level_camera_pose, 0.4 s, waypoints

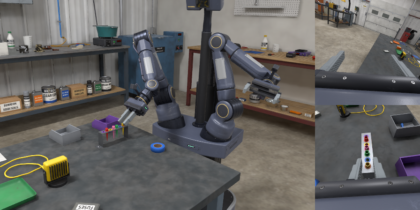R -146 478 1206, -58 58 -58, -71 0 70, 26. L 416 306 1088, -51 7 -86, -85 -21 48, 110. Base. Camera 561, 1 31 95, 100 -2 0
R464620552442558442429500570026 L604576522449507414415479548110 B500500500

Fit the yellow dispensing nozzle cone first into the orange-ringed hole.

R465610553443559442429500571060
